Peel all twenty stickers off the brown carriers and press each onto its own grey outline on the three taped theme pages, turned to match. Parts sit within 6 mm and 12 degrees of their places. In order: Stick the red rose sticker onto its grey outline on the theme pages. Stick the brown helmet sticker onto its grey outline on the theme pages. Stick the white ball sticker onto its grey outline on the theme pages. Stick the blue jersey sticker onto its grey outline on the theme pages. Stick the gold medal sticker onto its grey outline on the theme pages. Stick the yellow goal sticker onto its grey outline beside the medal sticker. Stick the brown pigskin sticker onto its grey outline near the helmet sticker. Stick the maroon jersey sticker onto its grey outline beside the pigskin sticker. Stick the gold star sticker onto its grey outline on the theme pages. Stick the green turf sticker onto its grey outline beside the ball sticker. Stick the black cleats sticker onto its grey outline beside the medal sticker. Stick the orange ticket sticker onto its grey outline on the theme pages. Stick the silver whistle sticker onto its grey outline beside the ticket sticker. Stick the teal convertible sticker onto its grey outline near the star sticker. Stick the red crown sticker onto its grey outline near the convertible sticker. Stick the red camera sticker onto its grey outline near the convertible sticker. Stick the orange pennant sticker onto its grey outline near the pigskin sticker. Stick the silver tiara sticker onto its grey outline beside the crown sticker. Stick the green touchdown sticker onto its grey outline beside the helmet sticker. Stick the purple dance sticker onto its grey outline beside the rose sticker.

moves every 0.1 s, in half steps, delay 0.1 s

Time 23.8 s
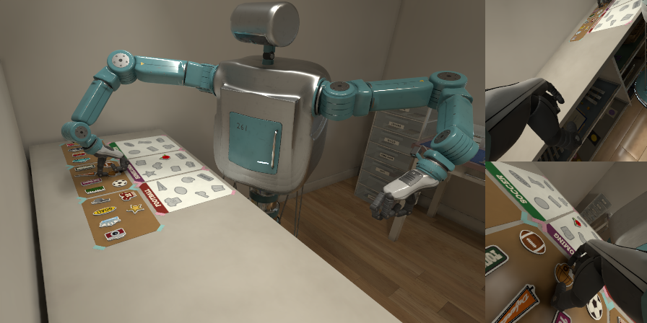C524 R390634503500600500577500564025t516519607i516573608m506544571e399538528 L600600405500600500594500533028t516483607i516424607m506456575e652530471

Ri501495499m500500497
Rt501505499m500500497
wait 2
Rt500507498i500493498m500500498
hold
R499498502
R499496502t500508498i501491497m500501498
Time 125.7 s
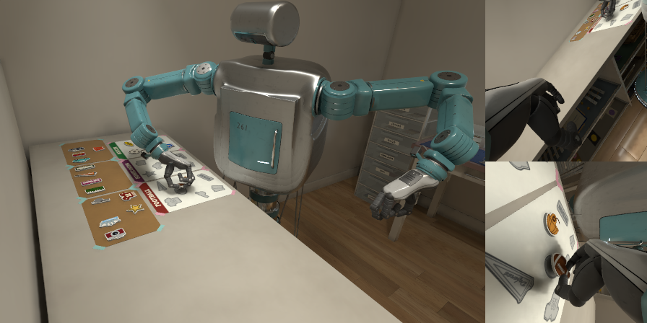C524 R460629475522581446593500537003t518533607i518557608m507544568e403563550 L600600405500600500594500533028t516483607i516424607m506456575e652530471

Rt500501499
hold
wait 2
R502498501500488500500
R504496499500476500500
R505498498500470500500
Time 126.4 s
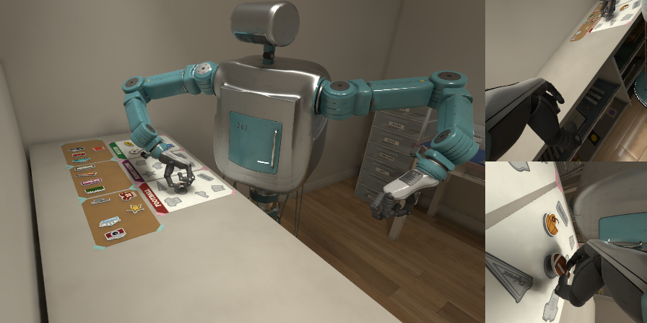C524 R460628475523581447592500540003t518533607i518557608m507544567e403564550 L600600405500600500594500533028t516483607i516424607m506456575e652530471

R506500496500468500500e497508461
R508502496500470500500
R505504498500474500500
R502508501500484500500
R500512500
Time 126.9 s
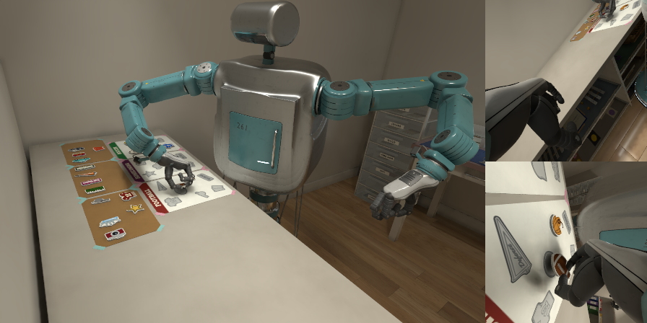C524 R462628475537581455577500563003t518533607i518557608m507544567e402566541 L600600405500600500594500533028t516483607i516424607m506456575e652530471

R502514501
R500514500
R500512500
R500510500
R500506500
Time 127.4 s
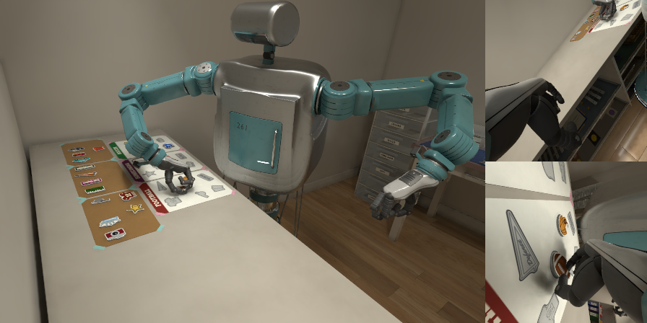C524 R462632475538581456576500565003t518533607i518557608m507544567e403568540 L600600405500600500594500533028t516483607i516424607m506456575e652530471

R500504500
hold
Rt500502500
Rt500502499i501495497
Rt500503499m500500498
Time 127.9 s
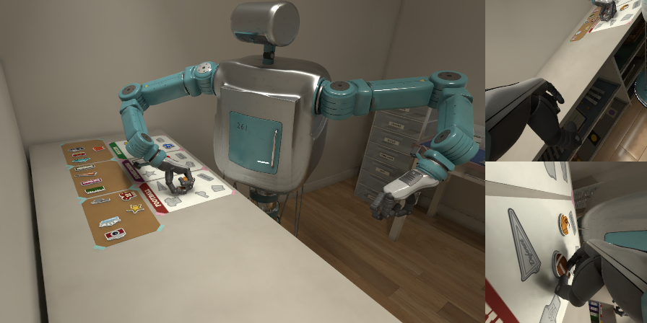C524 R462632475538581455576500565003t518533606i518557608m507544567e403568539 L600600405500600500594500533028t516483607i516424607m506456575e652530471

Ri501496498
Rt500501500i500499500m500500499
Rt500499500i500501500m500500501
Rt500498500i500501500
Rt500497500i500502500
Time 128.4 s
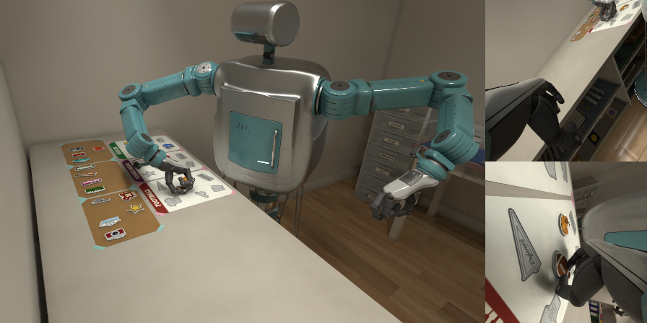C524 R462632475538581455576500565003t517533607i518558608m507544566e403568539 L600600405500600500595500533028t516483607i516424607m506456575e652530471

Rt500497500i499502500m500500501
Rt500494502i499507500m500500502
Rt499488500i498514499m500499504
Rt499487501i498516499m499499505
Rt500492500i499509499m499500504
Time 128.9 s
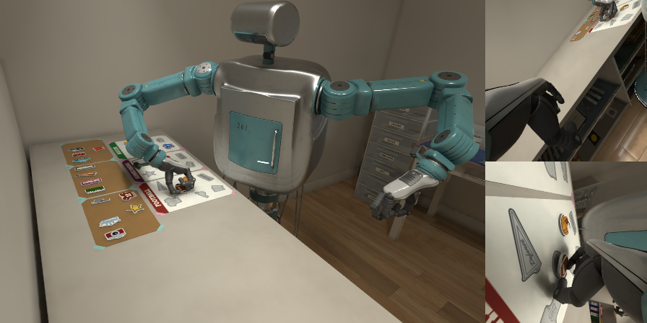C524 R462632475538581456576500565015t517525607i517566608m507544569e403569539 L600600405500600500595500533028t516483607i516424607m506456575e652530471

R500500500t500500499i500501500m500500503
Rt500503499
Rt500503499
Rm500500501
Ri500499500
